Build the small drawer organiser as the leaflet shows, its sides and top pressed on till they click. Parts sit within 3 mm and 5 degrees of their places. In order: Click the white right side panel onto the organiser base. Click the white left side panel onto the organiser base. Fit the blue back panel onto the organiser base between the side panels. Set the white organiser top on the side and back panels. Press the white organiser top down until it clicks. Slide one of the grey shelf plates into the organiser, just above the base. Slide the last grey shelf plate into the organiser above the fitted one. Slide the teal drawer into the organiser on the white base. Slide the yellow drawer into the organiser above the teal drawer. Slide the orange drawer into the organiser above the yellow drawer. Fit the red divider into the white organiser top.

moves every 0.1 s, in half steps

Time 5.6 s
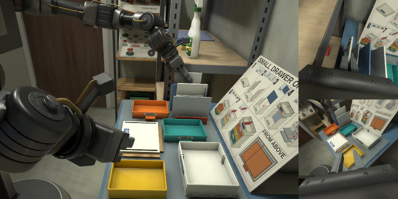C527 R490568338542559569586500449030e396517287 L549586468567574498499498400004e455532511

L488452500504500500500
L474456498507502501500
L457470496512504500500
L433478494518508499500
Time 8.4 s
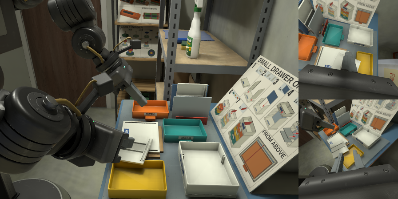C527 R490568338542559569586500449030e396517287 L500573384563577500499501400000e439500438

hold
R500502509504502503500 L499498510502504499510
R500508521507506505500 L496498523502510499500
R501514538514510508500 L494496547502520499500
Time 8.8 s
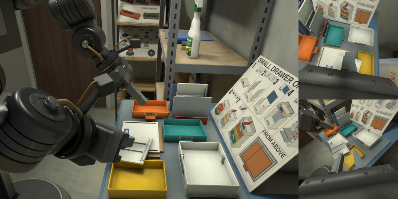C527 R490569339542558570585502447030e396518287 L500573385564577499496502400003e442499442

R501520556521514513497 L492496568503528496515
R504524578528520517500 L491494587502536495500
R504530589534524520500 L486494599499544494507
R499532590538526520500 L484492603494548494500
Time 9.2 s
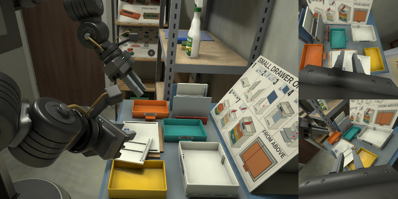C527 R491574354545549574576523439027e397528289 L498572402565574483471503404025e452492468

R493532586541528521497 L482494604490548494504
R485532579540530519500 L482492604489550492500e507504707
R478530572539530517500 L482492604489550492500
R466530562540530514500 L482490604488548491500
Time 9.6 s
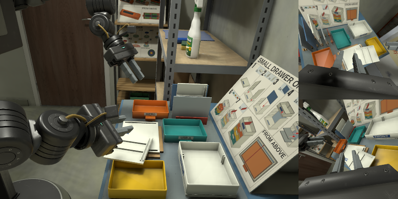C527 R488581370555535576557550435024e393544291 L494570423558569457441500420029e455492509

R459528555542532513500 L482490599487546489500
R454528541541534512500 L485490588489540488500
R453530531538534511497 L487492571490534490500
R453534515538536511500 L490494549493524492500
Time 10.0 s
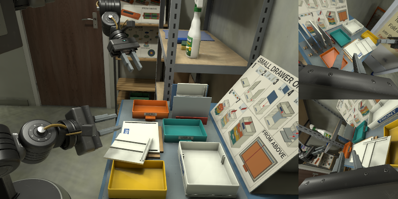C527 R479587380570520569537572442024e383560293 L491568441548561437421499439029e444501542

R455536502540536510500 L494496531495516496500e472510545
R459538488540536510500 L499498514e487500518
R461542476538536511500
R463546461536538512500
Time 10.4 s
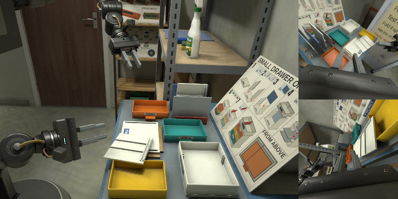C527 R472593379583510555519587455021e369574298 L490568445544559432416500445029e441502548

R463546454535538513500e439546522
R467542457533534509500
R471538461529530507500
R481530469522524506500
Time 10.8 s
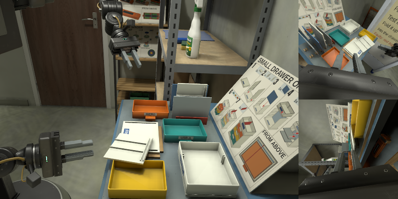C527 R464603369594506533502597478021e357582302 L490568446544559432416500445029e441502548

R488522479515518506500
R506514490511510503500
R522510499505506502500
R531504506
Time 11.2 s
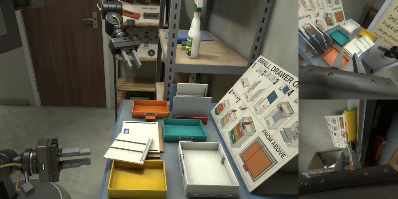C527 R464607367597506525497599486021e356586306 L490568445544559432416500445029e441502548

R530502509
R519500505500500500500
hold
R500500500
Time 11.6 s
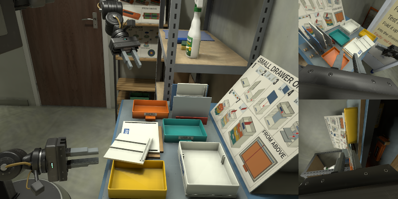C527 R469607368597506524497599486021e359587308 L490568446544559432416500445029e441502548

hold
hold
R511502503502500499500
R523504508
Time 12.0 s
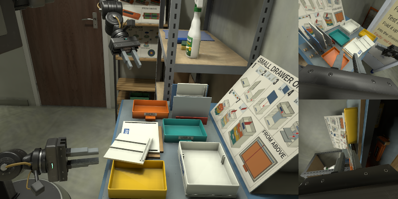C527 R469607368597506524497599487021e359587308 L490568445544559432416500445029e441502548

R536506512503500498500
R546504513
R552504512502498499500
R551502513
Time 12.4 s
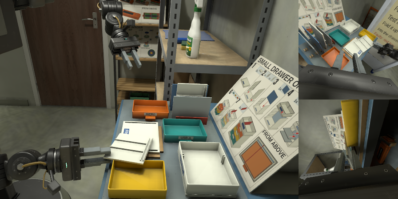C527 R477608370597504525499599488021e366589313 L490568446544559432417500445029e441502548

R545502512500500500500
R539500513
R526500506
R515500503
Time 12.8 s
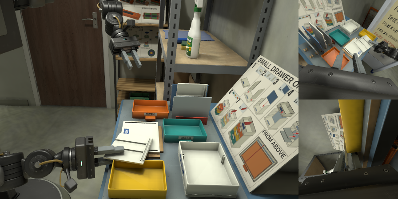C527 R487609372597504525499599489021e372589317 L490568446544559432417500445029e441502548

hold
hold
hold
R498500501500500500479
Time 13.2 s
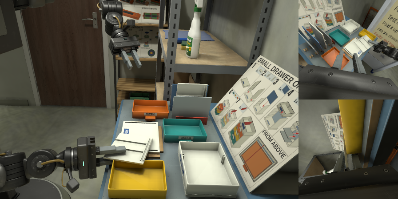C527 R487609373597504525499599488021e373589317 L490568445544559432416500445029e441502548

hold
R500500500
hold
hold
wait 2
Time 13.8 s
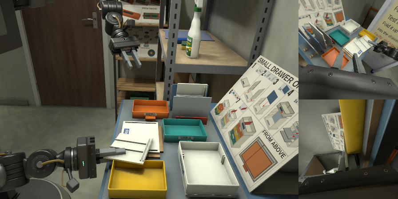C527 R487609373597503525500599488004e373589318 L490568446544559432416500445029e441502548

hold
R500488500
R500474500
R502454499498500501500
R500446500496500500500e511478475
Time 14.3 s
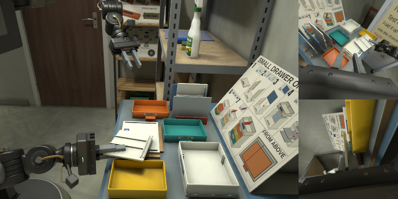C527 R487605373597505525498599488004e373588315 L490568445544559432416500445029e441502548

R501452502490500499500
R504464503484500500500
R506470503474498503500
R507468505468498504500
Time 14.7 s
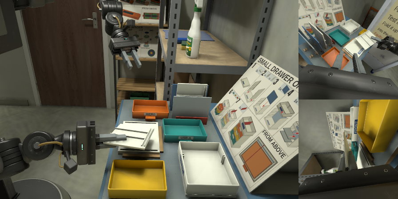C527 R488596373597509524497597476004e376584311 L490568445544559432416500445029e441502548

R508462507459498504500
R507462508453496506500
R509462509449494508500
R511466512450492509500
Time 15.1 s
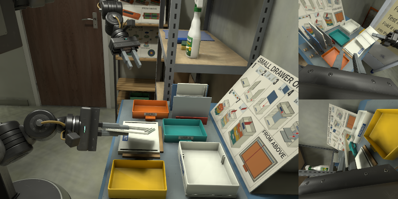C527 R489589374596519522495587450004e383577308 L490568445544559432416500445029e441502548

R512466514451490511500
R512468514451490511500
R512470514451490511500
R510472515450490509500
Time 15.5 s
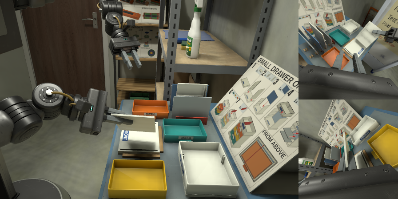C527 R492582377592535519493560420004e393567306 L490568445544559432417500445029e441502548

R511472512450490509500
R511474512450492509500
R509478509449494508500
R508484510453494506500
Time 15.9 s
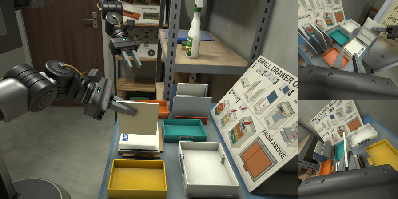C527 R494577380589546509496527404004e405558310 L490568445544559432417500445029e441502548

R508486507462496505500
R507490505468496504500
R505498504479498503500
R502506503487498501500
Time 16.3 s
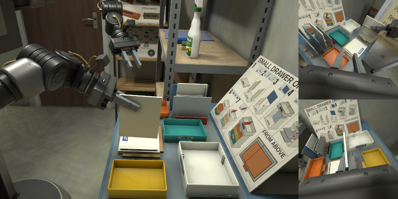C527 R496575381587549500499503400004e412557317 L490568446544559432416500445029e441502548

R499516503494500501500
R499520498
R500516500
R500506500
